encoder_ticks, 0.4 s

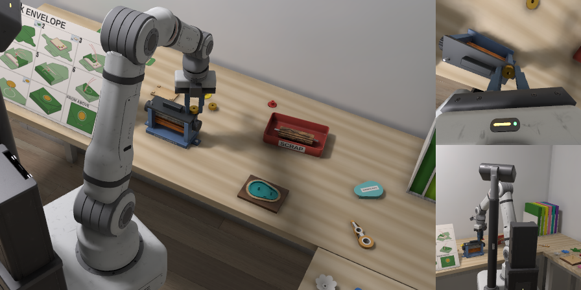R joints -23 16 114 0 50 151, 478 180 115, 0 1 -100, 79 -61 0, 26. Torso joints 401. Base. Camera -347 -748 1205, 50 50 -70, 74 -67 6
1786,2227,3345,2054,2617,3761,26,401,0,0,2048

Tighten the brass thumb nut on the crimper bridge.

1786,2227,3345,2054,2616,3756,37,401,0,0,2048
